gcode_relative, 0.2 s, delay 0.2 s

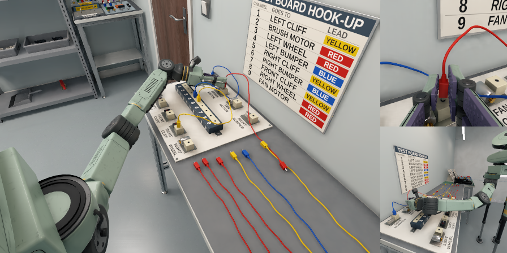R 946 296 78, 74 -63 -24, -65 -76 1, 12. Base. Camera 292 -301 593, 46 59 -66, 77 -64 -4

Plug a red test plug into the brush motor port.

G91 G1 X0.9 Y-0.2 Z-8.0 A0.0 B0.0 C0.0 S0.0
